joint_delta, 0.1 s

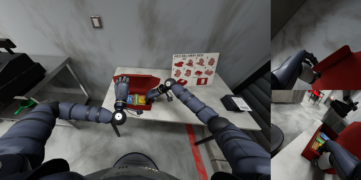R joints 45 28 -51 80 80 -73 -59, 528 -87 47, 0 0 -100, -4 100 0, 3, tips 14 37 124, 18 56 125, 4 56 125, -12 55 121, -28 54 110. L joints 57 36 -99 122 -54 -93 98, 531 82 254, 94 0 -35, -35 0 -94, 27, tips 15 -26 124, 21 -69 124, 8 -67 125, -13 -71 122, -28 -71 109. Torso joints 736. Base. Camera 127 5 645, 66 4 -75, 6 -100 0

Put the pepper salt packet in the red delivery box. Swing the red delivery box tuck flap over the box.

R499499500496499503502497t506537480i502479491m501489495r501496498l501497499 L500502500518512492485507t500504501i500497501m498495500r501499499l500498500 B500500500
